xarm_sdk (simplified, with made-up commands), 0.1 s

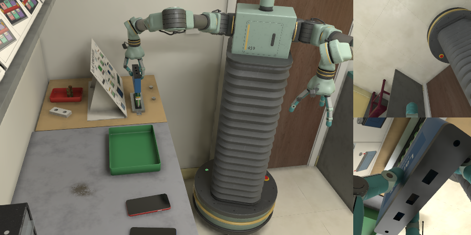R 207 -597 174, 0 1 -100, -35 93 1, 61, tips 0 -19 147, 42 25 148, -41 25 148. L 534 198 258, 0 0 -100, 0 -100 0, 142, tips 0 82 147, 71 -41 147, -71 -41 147. Base. Camera 1713 -145 929, -83 -13 -54, -18 98 3
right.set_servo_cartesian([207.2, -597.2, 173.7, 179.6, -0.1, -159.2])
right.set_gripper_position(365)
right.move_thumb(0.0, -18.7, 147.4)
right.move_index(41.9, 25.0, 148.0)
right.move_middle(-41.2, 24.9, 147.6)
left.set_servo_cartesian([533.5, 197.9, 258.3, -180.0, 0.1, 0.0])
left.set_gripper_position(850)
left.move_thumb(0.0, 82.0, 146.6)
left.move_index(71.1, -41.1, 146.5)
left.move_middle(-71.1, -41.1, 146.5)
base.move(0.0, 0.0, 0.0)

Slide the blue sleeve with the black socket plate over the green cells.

right.set_servo_cartesian([207.4, -596.4, 166.1, 179.8, -0.1, -159.3])
right.set_gripper_position(276)
right.move_thumb(0.0, -10.9, 144.5)
right.move_index(39.7, 19.4, 147.8)
right.move_middle(-38.4, 19.2, 147.4)
left.set_servo_cartesian([533.7, 198.2, 258.2, -180.0, 0.1, 0.0])
base.move(0.0, 0.1, 0.0)
